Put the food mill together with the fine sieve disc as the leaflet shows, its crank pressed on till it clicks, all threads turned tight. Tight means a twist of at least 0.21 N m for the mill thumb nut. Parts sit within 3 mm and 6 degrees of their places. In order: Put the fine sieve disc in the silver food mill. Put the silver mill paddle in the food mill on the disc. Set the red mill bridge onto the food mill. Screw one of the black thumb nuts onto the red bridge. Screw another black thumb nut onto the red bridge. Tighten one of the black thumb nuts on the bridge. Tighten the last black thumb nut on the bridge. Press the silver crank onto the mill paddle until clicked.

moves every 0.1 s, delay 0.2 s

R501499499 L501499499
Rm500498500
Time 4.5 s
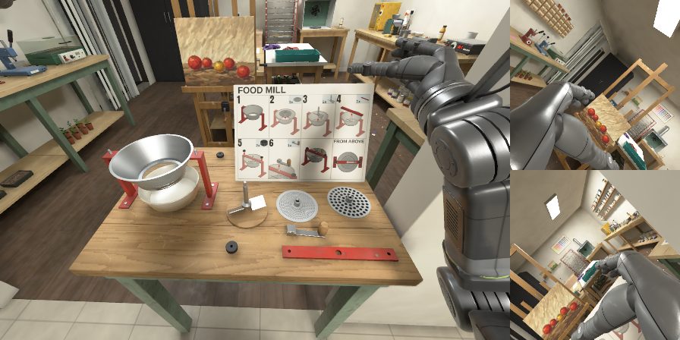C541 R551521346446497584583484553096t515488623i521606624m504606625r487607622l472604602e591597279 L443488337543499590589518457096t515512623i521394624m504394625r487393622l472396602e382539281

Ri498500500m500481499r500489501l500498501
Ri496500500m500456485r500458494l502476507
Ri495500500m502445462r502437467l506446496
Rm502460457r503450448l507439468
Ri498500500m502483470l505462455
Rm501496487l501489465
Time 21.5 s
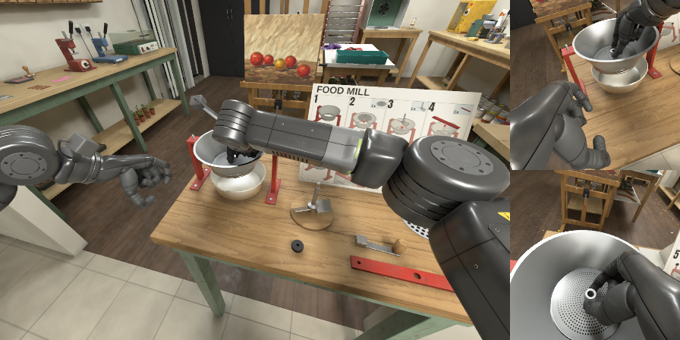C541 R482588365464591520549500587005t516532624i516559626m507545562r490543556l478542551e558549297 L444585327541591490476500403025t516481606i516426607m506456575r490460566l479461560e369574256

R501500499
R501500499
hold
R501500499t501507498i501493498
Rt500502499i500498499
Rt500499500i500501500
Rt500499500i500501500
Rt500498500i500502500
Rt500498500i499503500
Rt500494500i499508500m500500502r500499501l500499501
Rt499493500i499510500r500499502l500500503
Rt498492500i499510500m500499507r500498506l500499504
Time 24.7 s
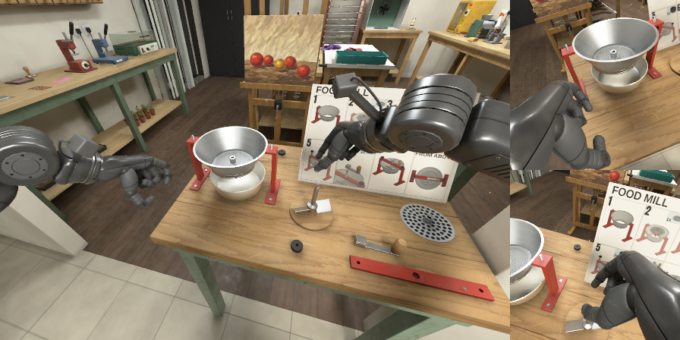C541 R536573339456589513528500596016t515525625i515569625m506543574r490540566l478539560e617550270 L443585328541591490476500403025t516481606i516426607m506456575r490460566l479461560e368574256

R503513498
hold
hold
hold
hold
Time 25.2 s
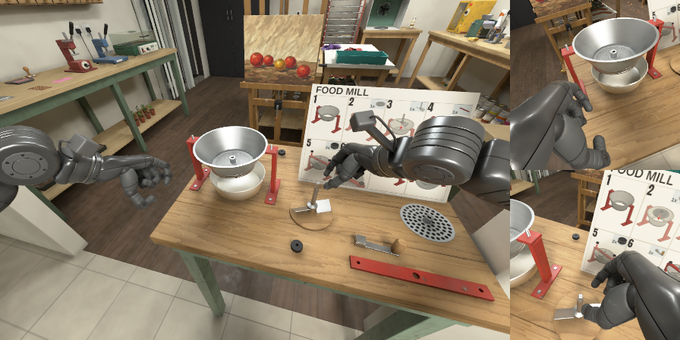C541 R541582336454588511524500597016t515525625i515569625m506543574r490540566l478539560e622556264 L443585328541591490476500403025t516481606i516426607m506456575r490460566l479461560e368574256

R498510499
R495521500e499506502
R493530501
R493529501t500504500i500498500
R494527500t500507500i500496500
R495521500
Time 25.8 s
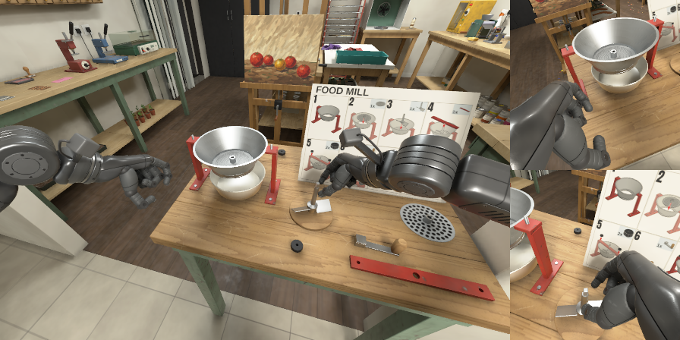C541 R538591337454588511524500597016t515525625i515569625m506543574r490540566l478539560e621558265 L443585328541591490476500403025t516481606i516426607m506456575r490460566l479461560e368574256

R497512500t500505500i500496500
Rt500505500i500496500
R501499499t500505500i500496500
Rt500505500i500495500
Rt500500499i500495500
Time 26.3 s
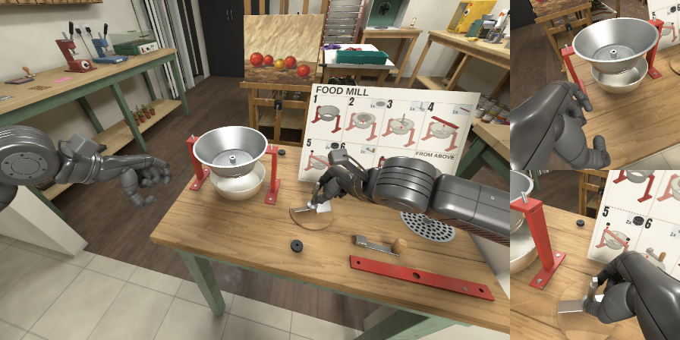C541 R536599337454588511524500597004t515534625i516563625m506543574r490540566l478539560e620563266 L443585327541591490476500403025t516481606i516426607m506456575r490460566l479461560e368574256

Ri500495500
Rt500505498i500497499
Rt501511498i501495498m500500498r500501498l500501498
Rt501514497i501493497m501500497r500500497l501500497
Rt501512497i501492497r500500497l501501497
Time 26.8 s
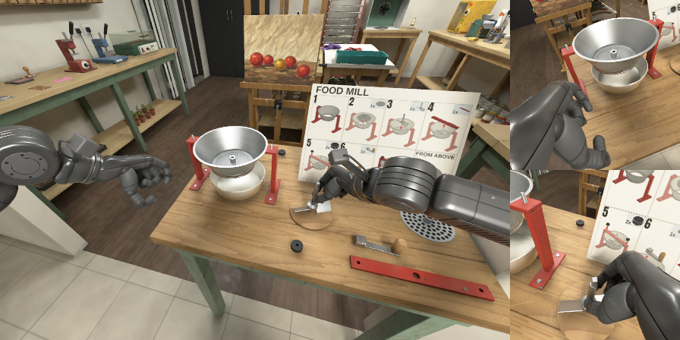C541 R537599337454588511524500597001t515535624i516559626m506543574r490540566l478539560e620563266 L443585328541591490476500403025t516481606i516426607m506456575r490460566l479461560e368574256

Rt501510497i502490497m500500497r500500497l501501497
R501493499m500500497r500500497
R501482499m500500497r500500497l500500498
R499468499501502500500m500500497r500500497l500500498
R498460499501503500500e496479506
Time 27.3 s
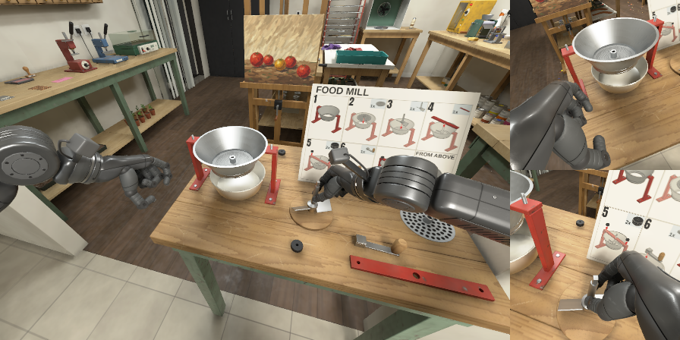C541 R537598337454588511524501597000t515538624i516560626m506543569r490540561l479540555e620563266 L443585327541591490476500403025t516481606i516426607m506456575r490460566l479461560e368574256

R494454501500505500500m500500497r500501497l500501498e491475511
R490448504500507500500e486472516
R483446508500507500500m500500497l500501498e477471523
R476448511500507500500e471469526
R469454515500507500500m500501498r499501499l500501499
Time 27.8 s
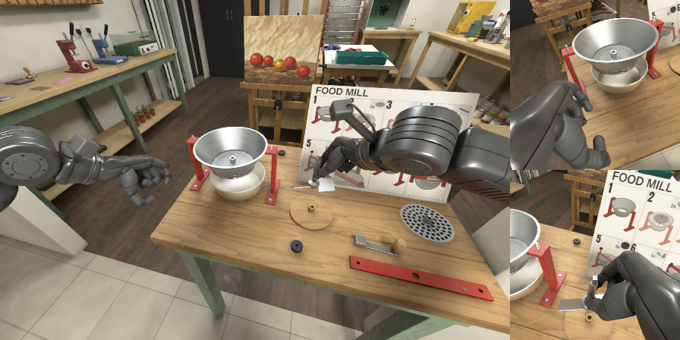C541 R533576339455588515532500595000t515538624i516560626m507544565r490541557l478541552e617553270 L443585328541591490476500403025t516481606i516426607m506456575r490460566l479461560e368574256

R462459517500508500500
R457468520500508500500
R453476522501508500500
R451486524501507500500e443483524
R450494524501507500500e443486519
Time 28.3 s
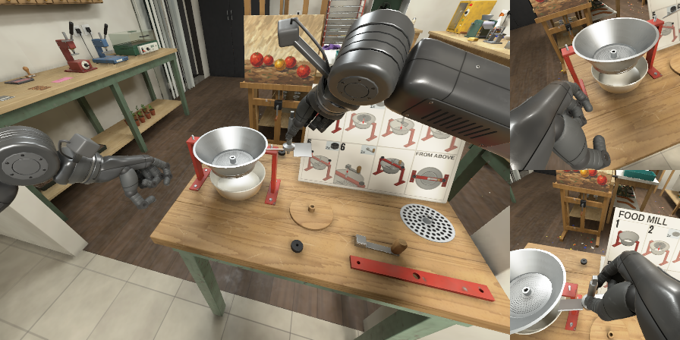C541 R518557346458588519543501591000t515538624i516560626m507545563r490542556l478542551e597538284 L444586327541591490476500403025t516481606i516426607m506456575r490460566l479461560e368574256

R451503524501508500500e440493517
R452512523501508500500e441501514
R458522521501507501500e447506511
R467530517501506501500e458504506
R479532511501506501500e472505503
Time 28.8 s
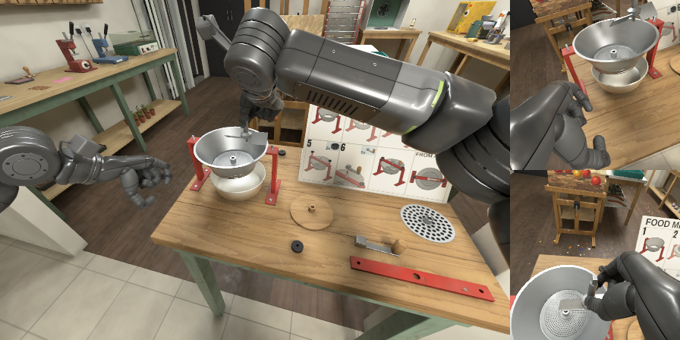C541 R490557360462589525555500583000t515538624i516560626m507545563r490542556l478542551e568533294 L444586327541591490476500403025t516481606i516426607m506456575r490460566l479461560e369574256

R489527505501505500500e483508502
R496520501e491511503
R500509500e495505502
hold
hold
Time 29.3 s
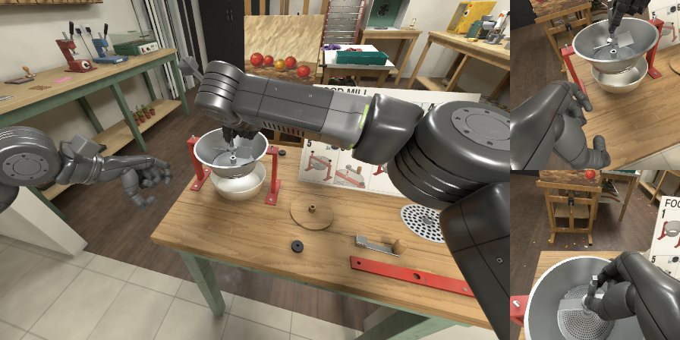C541 R481571365463588529562500579000t515538624i516560626m507545563r490542556l478542551e554537295 L444586327541591490476500403025t516481606i516426607m506456575r490460566l479461560e369574256

Rt502509497i501490496r500501500
hold
R501499498
R501500497500499501500
hold
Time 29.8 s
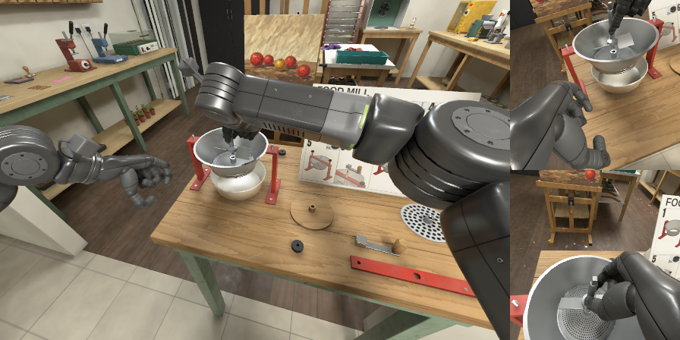C541 R481571365463588529561499579000t516537624i516559625m507545563r490542556l478542551e555537295 L444585327541591490476500403025t516481606i516426607m506456575r490460566l479461560e369574256

R501500497500498500500
R500501497
R500503498
R501504498
R501505498
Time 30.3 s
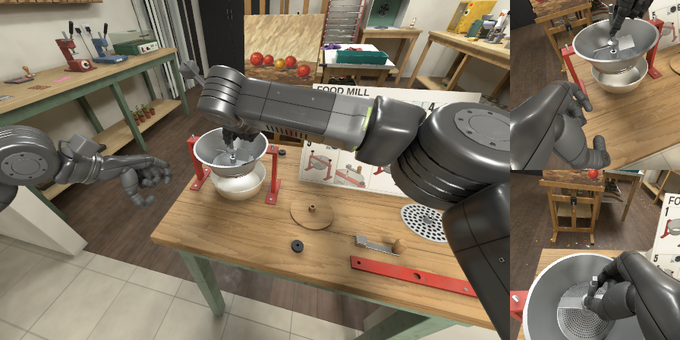C541 R481572364463588528560500580000t516537624i516559625m507545563r490543556l478542551e556537295 L444585327541591490476500403025t516481606i516426607m506456575r490460566l479461560e369574256

R501504499
R501504499
R501504499
R501504499
R501504499
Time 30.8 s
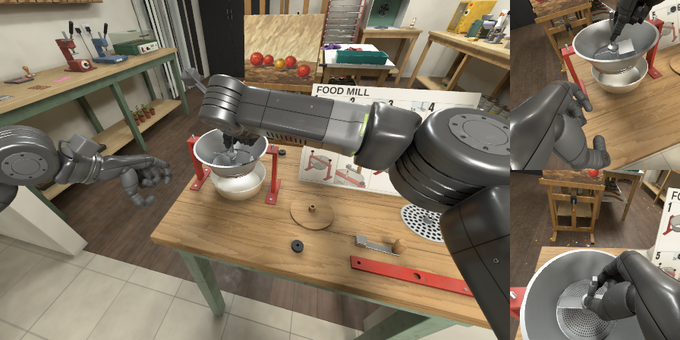C541 R481575364463588528560500580000t516537624i516559625m507545563r490543556l478542551e556539296 L444585327541591490476500403025t516481606i516426607m506456575r490460566l479461560e369574256

R501504498
R501502498
hold
hold
R500501499t500508497i501493498
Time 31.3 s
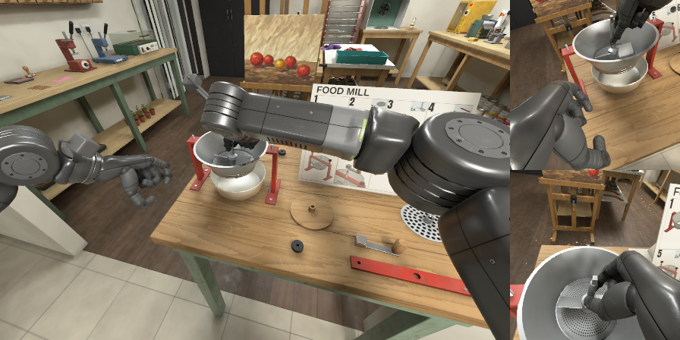C541 R481577364462588528560500580000t516538624i516559625m507545563r490543556l478542551e556540296 L444585327541591490476500403025t516481606i516426607m506456575r490460566l479461560e369574256

Rt499496501i499506502m500500501
Rt499476503i499526503m500501504r500499502l501499501
Rt499464502i498535501m500497506r500499503l501498503
Rt500462499i499530498m500499505r500498507l501498506
Rt500474497i501522496m500500506r500499505l501497505
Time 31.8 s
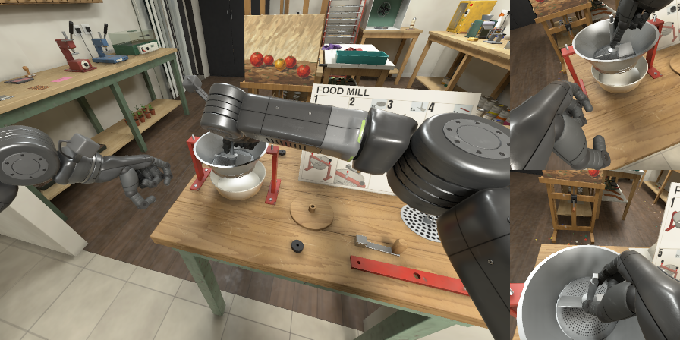C541 R481578364463588528560500580021t515524627i514576628m507545566r490542557l478541552e556541296 L444585327541591490476500403025t516481606i516426607m506456575r490460566l479461560e369574256

Rt500483496m500501506
Rr500500502l500500502
Rr500500502l500500502
R501497499t500505501i500498501r500500503l500501502
R501489499t500511501i500492501
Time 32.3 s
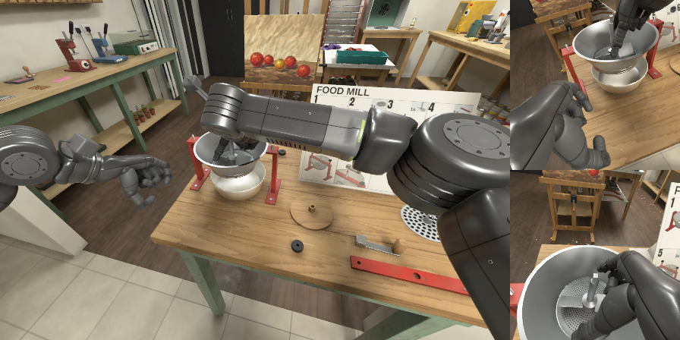C541 R481578364463588528560500580070t515489623i515603625m507544574r490540564l479539558e556541296 L444585327541591490476500403025t516481606i516426607m506456575r490460566l479461560e369574256

R502477499t500514501i500488501
R502469498t500512496i500488496
R502469498t500512490i500490491e496484496
R505472496t500512483i500489484e500485496
R510476494500499500500t501509486i501490486e508485495
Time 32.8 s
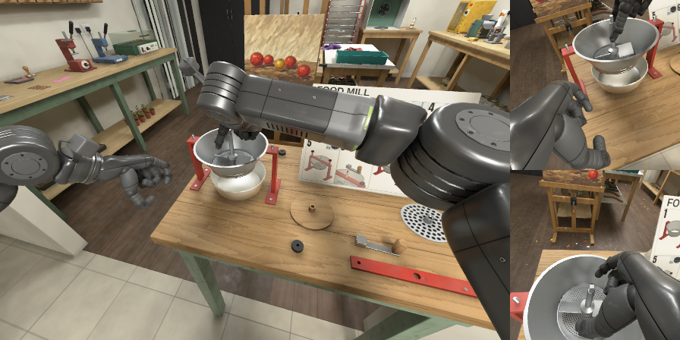C541 R481569364463588528560500580046t515505622i515588624m507544575r490540566l479539560e556537296 L444585327541591490476500403025t516481606i516426607m506456575r490460566l479461560e369574256

R522487486500498500500t499504495i500496496e523492497
R534498479500497499500t500503499i500499500m500500499r500500499l500500499e539498496
R543508473499497499500t500502498i500498498m499500500r500499500l501500500e551506494
R546509472499496499500t501503498i501498497r500500501e553506490 L502498499
R546511470499495499500i501498498r500500501l500500501e553506486 L510496497
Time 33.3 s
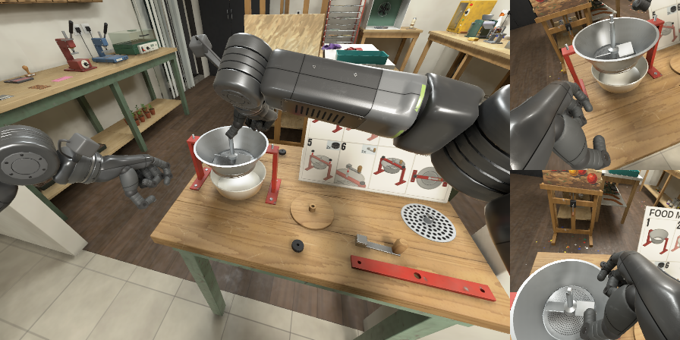C541 R489562359463589527558499582030t516516609i516578611m507544574r490540566l479539559e565532293 L444585327541590490476500403025t516481606i516426607m506456575r490460566l479461560e369574256

R546514470499495498500t500503499i500500499e552508483 L522493494500500501500
R546515471499496498500t500505499i500497499m501500498r500500498l500500498e548510481 L536492490
R546515471499496499500t500500499i500499500m501500500r500500499l501500500e547510477 L547496488501500501500
R546514471499496499500t500499500 L554499486501500501500
R546514471499496499500m500500501r500500501l500500501 L557501485
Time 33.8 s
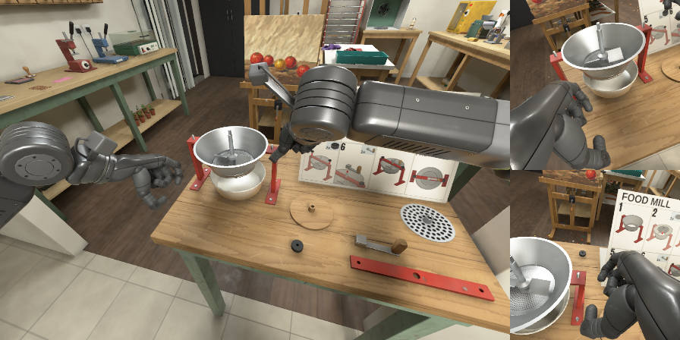C541 R514570344463590524551499586022t516522606i516574607m506544573r490540565l479539559e592536287 L454584325541591490476500403025t516481606i516426607m506456575r490460566l479461560e372578263

R545515471498496498500 L557503485500500502500
R545515471498495498500 L557504485
R545515471499495498500e541513456 L557505484
R545516471499496499500e537513452 L557506485501500501500
R544516471499496499500e534514448 L556506485
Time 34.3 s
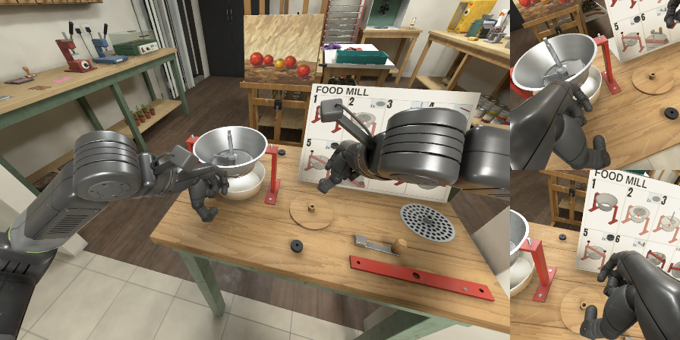C541 R537577329463591519544499590024t516520606i517574608m506544574r490540566l479539560e615543270 L482585318538592490476500403025t516481606i516426607m506456575r490460566l479461560e391586286

R544517471499496499500 L557507485501500501500
R544517472499496498500 L556508485500500501500
R544517472499496498500 L556508485
R544516472499496498500 L555509485500500501500e552491516
R543517472499496499500 L554510485501500501500e548486513
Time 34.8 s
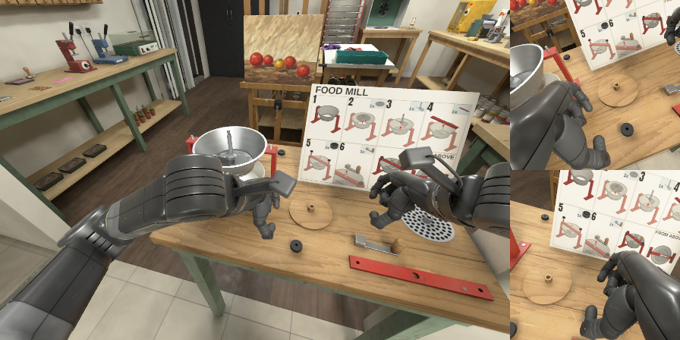C541 R560587316464592516538499593024t516520606i517574608m506544574r490540566l479539560e632551243 L511590312537593491476500403025t516481606i516426607m506456575r490460566l479461560e419589303

R543517472499495499500 L555511486501500501500e546479512
R542518472499495498500 L554512486e544474510
R543519472499496498500 L553514487501500501500e546478505
R542519473499496498500 L551516487e549491498
R538519475500496499500 L548517487e546496494
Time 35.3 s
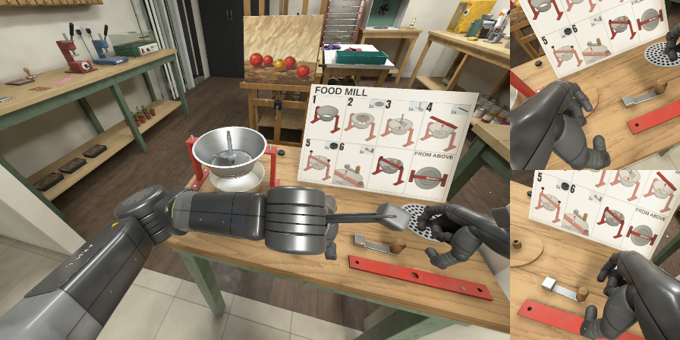C541 R582596302465593511530500595024t516520606i517574608m506544574r490540566l479539560e636557210 L539596305534594492476500403025t516481606i516426607m506456575r490460566l479461560e445581310

R534518478500497499500 L543518488500500500500e538486496
R526516482500497499500 L531519492e527480498
R518514487499498498500 L519518495500500500500e516483499
R509509493 L509513498e508491499
R503503498
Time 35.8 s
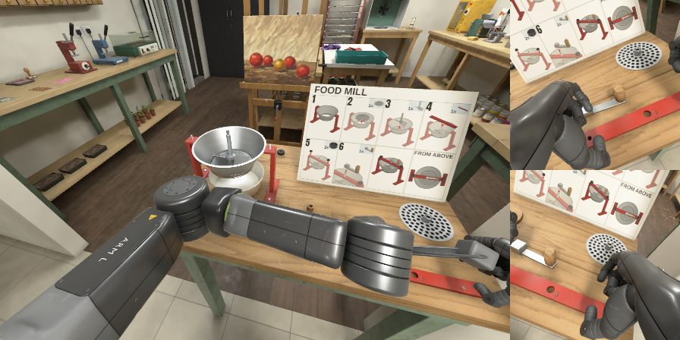C541 R600606291466594509525500597024t516520606i517574608m506544574r490540566l479539560e631558188 L560606300533594492476500403025t516481606i516426607m506456575r490460566l479461560e465574309

R500500500500499500500
R499499500
hold
hold
hold
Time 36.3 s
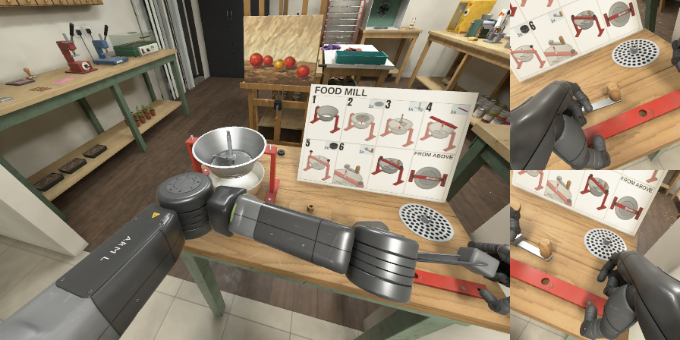C541 R602608290467594508524500597024t516520606i517574608m506544574r490540566l479539560e630558186 L562608300533594492476500403025t516481606i516426607m506456575r490460566l479461560e467572309

hold
R497499500 L498499500
R496499501
L498499500
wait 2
R499500499 L499500499
R498505500 L501505499
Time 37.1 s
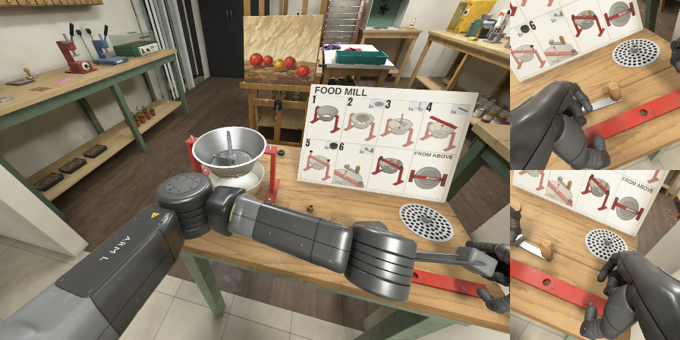C541 R601608290467594508524500597024t516520606i517574608m506544574r490540566l479539560e630558186 L562608300533594492476500403025t516481606i516426607m506456575r490460566l479461560e466572309

R496511500500501500500 L502511498
R494517500 L504516498
R493518500t500502500i500497500 L504518498500501500500t500498500i500503500
R494516500t501504500i501495500 L503516498t500496500i500505500
R496512500e501503503 L502512498
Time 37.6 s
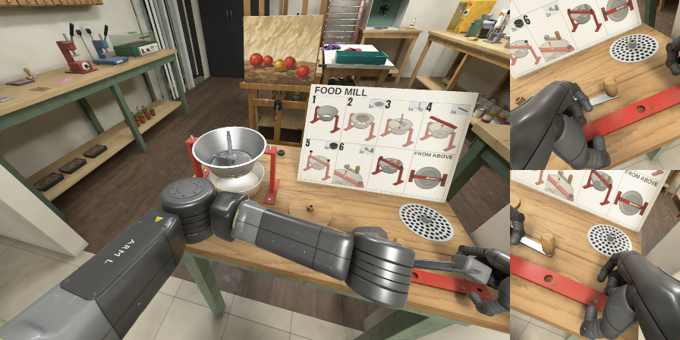C541 R600613290467594508525500597024t516520606i517574608m506544574r490540566l479539560e631557187 L563613300533594492476500403025t516481606i516426607m506456575r490460566l479461560e467575308

R497506500t501504500i501495500 L501506499i501505500
Ri500495500 Li500505500
Ri500495500 Lt501497500i501505500
Rt500502500i500501500 Li501505500
Rt499500500i500498499 Lt501496500i501505500
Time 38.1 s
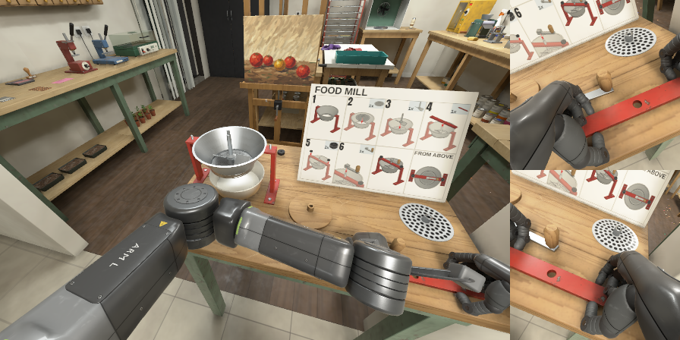C541 R598617290467594508525500597015t517525606i517566608m506544574r490540566l479539560e631558189 L564617299533594492475500403017t517477606i517433608m506456575r490460566l479461560e468578308

Rt500505499i501494498m500500498r500500498l500500498 Lt500499500i500502499m500500499
Rt501509498i502489496m500500497r500500497l501500497 Lt500494498i501505497m500500497r500500497l500500498
Rt501510497i502490495m500500497r500500497 Lt500490497i501509495l501500497
Rt501512496i502488495m500500497r500500497l501501497 Lt500490497i502511495m500500497r500500497
Rm500500497r500500497 Lt500489496i502513494m500500497r500500497l501499497
Rm500500497r500500497l500500498 Lm500500497r500500497
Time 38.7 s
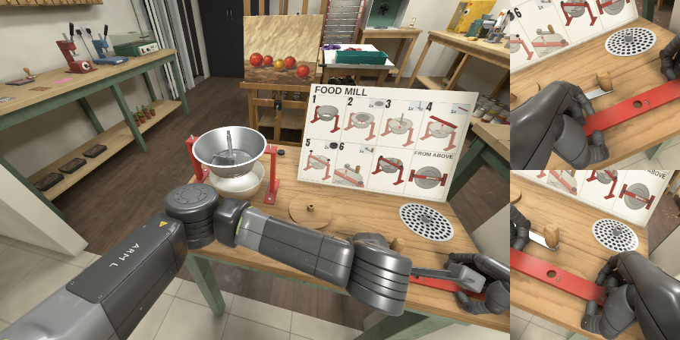C541 R598617290467594508525500597013t518526606i518565608m506544571r490540563l479539557e631558189 L564617299533594491475500403013t517473606i518435608m506456572r490460564l479461557e468578308

R499496500i502487494m500500497r500500497l500500498 L498496501m500500497r500500497l500500498
R498488501 L497488502m500500497r500500497l500500498e500491502
R493478505m500500497r500501497l500501498 L492478505t501491497i502512495m500500497l500500498e494486505
R485472510t500509496i502489495m500500497l500501498 L484472510t500495498i501508497m500500497r500499497l500499498e486480508
R476469516t500505497i501492497m500500497l500501498 L475470516t500496498i501507497m500500497l500499498e477476511
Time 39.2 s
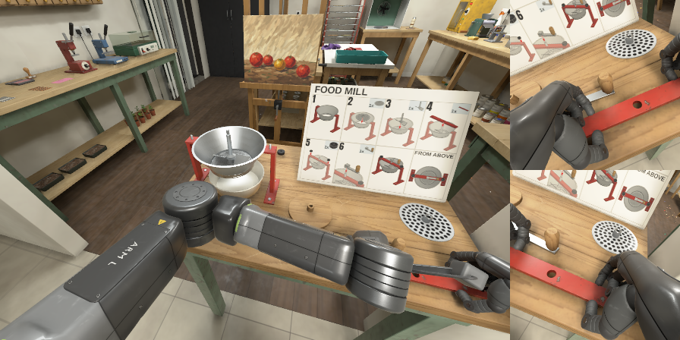C541 R598616290467594508524500597013t518527607i517565608m507544567r490540559l479540554e631558188 L564616299533594491475500403013t517473607i517435608m506456567r491460560l479460554e468577308

R469467521t500504498i501493498m500501498r500501499 L469468522i501508497m500499498e469476511
R466468524l500501499 L465468524i501507497m500499498r499499499l500499499e464481510
R464469526t500505497i502492496m500501499r499501499 L463468525e461484507
R463471525t500507497i502491496r499501499 L463471525r499499499e461486505
R463471526t500508496i502490495r499501499 L463471526r500498499e459486503
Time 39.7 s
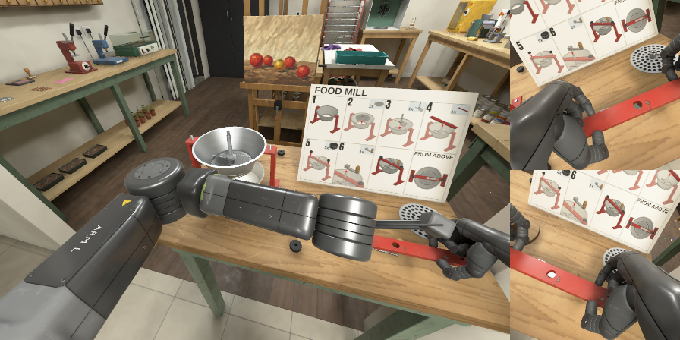C541 R584600300467594508525500597013t518527607i517565609m507545563r490541557l478542551e635558202 L550600309533594492475500403013t517473607i517435608m506455563r490459557l478459551e455566312

R462472526t500509496i502489495r500501499 L462473525e459488501
R461473526t500510495i502488494 L461473525t500495497i502508496e461489498
R461474526t500511495i502487493r500501500 L461474526t500494497i502509496e461490496
R461475526501500500500 L461475526t500492496i502511495e462491494
R461476526 L461475526t500491496i502512494e464491492
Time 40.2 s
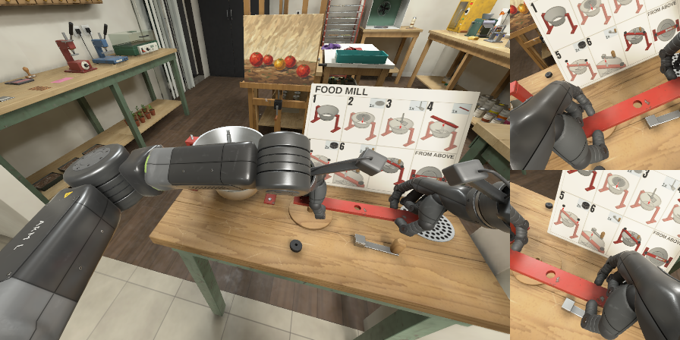C541 R566586313467594508525500597013t518527607i518565609m507545563r490543556l478542551e635552230 L531586322533594492475500403013t517473607i518435608m506455563r490457556l478458551e434560313

R460476526 L461476526t500490496i502513494e466493491
R460476527 L460477527t500489495e468494490
R460477527 L460478527e469494489
R460478528 L459478527i502513493
R460479527e467482537 L460479527
